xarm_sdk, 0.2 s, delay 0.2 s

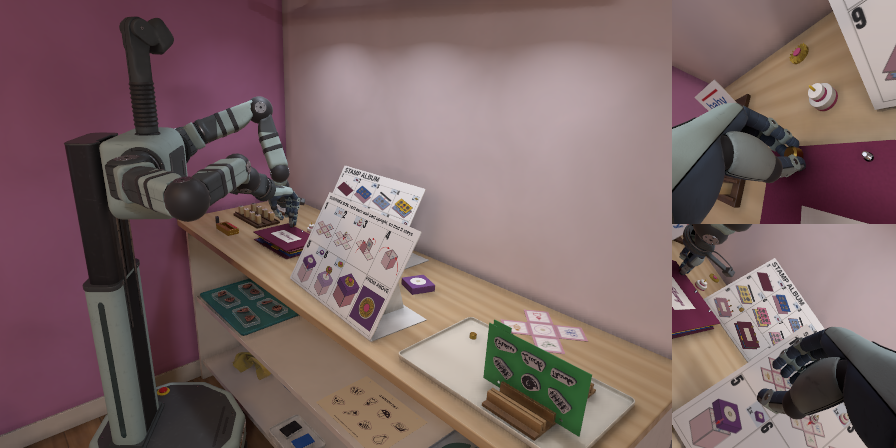R 439 -43 238, 22 26 -94, 61 72 34, 25, tips 13 21 104, 18 58 105, 3 58 105, -10 58 102. L 430 386 49, 0 0 -100, -23 -97 0, 9, tips 12 -31 105, 18 -52 107, 3 -53 107, -8 -34 56. Base. Camera 547 -1398 690, 3 94 -34, 100 -3 0
right.set_servo_cartesian([439.2, -43.3, 237.8, 160.1, -0.1, 140.0])
right.set_gripper_position(261)
right.move_thumb(12.8, 20.7, 104.4)
right.move_index(17.6, 57.8, 105.1)
right.move_middle(3.1, 58.3, 105.0)
right.move_ring(-10.2, 58.3, 102.4)
left.set_servo_cartesian([430.1, 386.5, 49.5, -179.7, -0.1, -13.3])
left.set_gripper_position(95)
left.move_thumb(12.2, -30.9, 105.3)
left.move_index(18.4, -52.3, 106.9)
left.move_middle(3.3, -52.9, 106.9)
left.move_ring(-8.5, -34.1, 55.7)
base.move(0.0, 0.0, 0.0)

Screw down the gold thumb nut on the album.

right.set_servo_cartesian([439.4, -42.8, 237.7, 160.2, -0.2, 140.0])
right.set_gripper_position(266)
right.move_thumb(13.1, 21.2, 104.7)
right.move_index(17.6, 58.4, 105.0)
right.move_middle(3.2, 58.3, 105.0)
right.move_ring(-10.2, 57.7, 102.3)
left.set_servo_cartesian([428.9, 387.5, 49.0, -179.6, -0.3, -48.8])
left.set_gripper_position(0)
left.move_thumb(11.6, -46.6, 99.6)
left.move_index(17.7, -46.6, 105.2)
left.move_middle(3.5, -46.0, 104.4)
left.move_ring(-8.5, -34.2, 55.7)
base.move(0.0, 0.1, 0.0)
